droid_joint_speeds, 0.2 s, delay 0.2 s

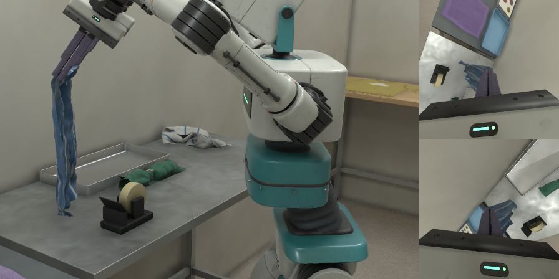R joints 146 21 -122 85 -65 68 143, 575 -108 1211, 57 4 -82, -82 0 -57, 3. L joints 131 25 -99 85 -83 83 149, 574 104 1210, 57 -3 -82, 82 0 57, 3. Torso joints 334. Base. Camera 284 1411 1446, -3 -96 -28, -100 3 3

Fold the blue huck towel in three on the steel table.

[0.12, 0.03, 0.05, 0.00, 0.00, 0.06, -0.01, 0.97, 0.11, -0.01, 0.07, -0.05, 0.04, 0.09, -0.04, 0.99, 0.000, 0.000, 0.000, 0.00]
